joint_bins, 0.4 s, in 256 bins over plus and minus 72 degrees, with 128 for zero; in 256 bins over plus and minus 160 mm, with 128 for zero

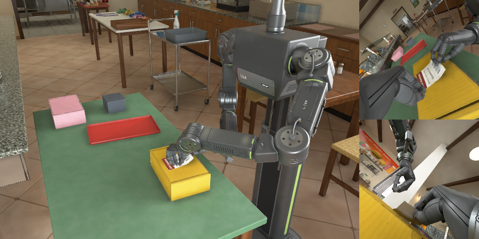R joints -13 13 -51 95 68 69 -69, 387 -67 110, 90 -18 -41, 40 -8 91, 0, tips 13 34 103, 20 40 105, 5 43 104, -9 36 47, -18 35 42. L joints 54 29 -74 91 -97 54 140, 466 -7 130, 0 -6 -100, 0 100 -6, 0, tips 11 -35 103, 19 -41 105, 3 -41 105, -11 -42 102, -23 -44 92. Torso joints 811. Base. Camera 965 786 796, -47 -75 -46, -84 54 0

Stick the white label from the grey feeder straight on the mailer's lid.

128 126 128 127 128 129 127 0 128 128 128 128 128 128 128 128 128 128 128 128 128 128 128 128 128 128 128 128 128 128 0 128 128 128 128 128 128 128 128 128 128 128 128 128 128 128 128 128 128 128
